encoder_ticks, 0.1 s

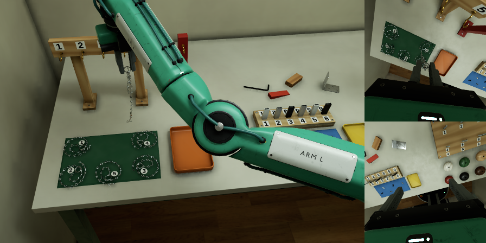R joints 116 13 -93 81 114 -97 69, 578 15 346, 0 0 -100, 0 -100 0, 110. L joints 92 74 -54 43 60 -115 -16, 458 851 285, 0 0 -100, 37 -93 0, 19. Torso joints 568. Camera -179 701 791, 66 0 -75, 1 -100 0
3365,2195,995,2964,3349,941,2829,110,3096,2886,1433,2535,2735,739,1866,19,568

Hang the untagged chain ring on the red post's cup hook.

3366,2194,996,2963,3349,940,2828,110,3135,2856,1356,2573,2801,738,1924,15,567
